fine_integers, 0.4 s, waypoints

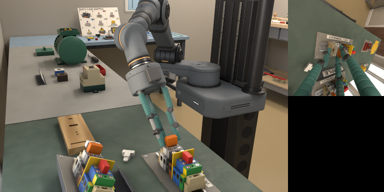R 431 384 71, -13 56 -82, -81 41 41, 35. Base. Camera 756 975 437, -37 -86 -35, -92 40 1
43117,38410,7086,-13710,24969,8715,3542,0,0,0

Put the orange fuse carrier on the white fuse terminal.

43126,38411,7066,-13717,24972,8748,4864,1,9,0
